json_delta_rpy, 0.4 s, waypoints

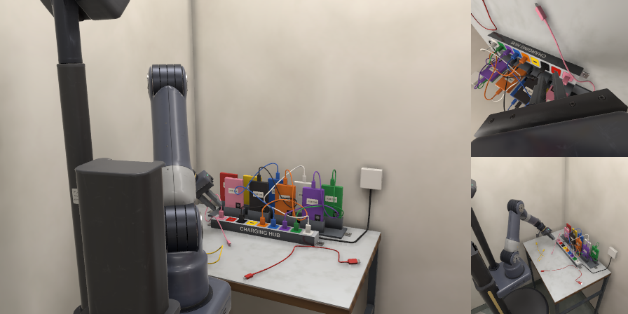R 510 56 108, 42 -53 -74, -10 78 -62, 16. Base. Camera -804 -391 590, 94 27 -22, 27 -96 -1

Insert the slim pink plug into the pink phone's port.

{"arm": {"position": {"x": -12.8, "y": -13.9, "z": -3.3}, "rotation": {"roll": -8.8, "pitch": 26.0, "yaw": -3.4}}, "base": {"forward": -0.1, "left": -0.1, "turn_left": 0.0}}
